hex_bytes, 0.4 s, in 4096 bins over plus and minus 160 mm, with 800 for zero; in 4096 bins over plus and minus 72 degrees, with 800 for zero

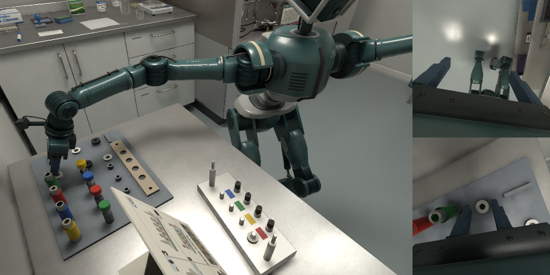R -437 555 527, -35 92 -16, -44 -1 90, 38. L 642 316 662, 0 100 0, -94 0 -35, 110. Base. Camera 606, 2 63 77, 100 -3 0

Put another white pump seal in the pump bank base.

7C87F58C8800800800A84800800800800800800000800800800
